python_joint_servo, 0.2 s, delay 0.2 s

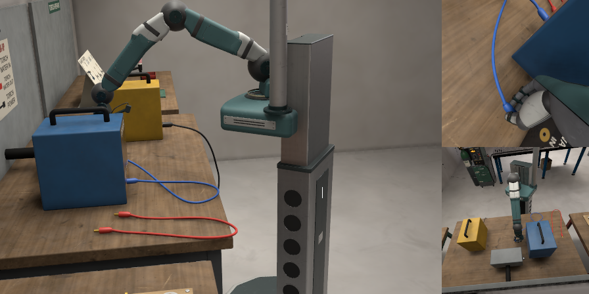R joints -34 53 87 34 -89, 544 286 906, 40 -46 -79, -39 70 -60, 11, tips 16 34 123, 21 60 125, 4 60 125. Torso joints 728. Base. Camera -631 1585 1507, 46 -83 -32, -88 -47 -3
arm.servo_j([-0.592, 0.922, 1.513, 0.600, -1.561])
arm.gripper.move(0.011)
arm.move_thumb(0.016, 0.034, 0.123)
arm.move_index(0.021, 0.060, 0.125)
arm.move_middle(0.004, 0.060, 0.125)
torso.move(0.728)
base.move(0.000, 0.000, 0.000)

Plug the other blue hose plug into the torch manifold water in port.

arm.servo_j([-0.601, 1.008, 1.334, 0.630, -1.690])
arm.gripper.move(0.000)
arm.move_thumb(0.017, 0.060, 0.112)
arm.move_index(0.020, 0.043, 0.118)
arm.move_middle(0.005, 0.051, 0.121)
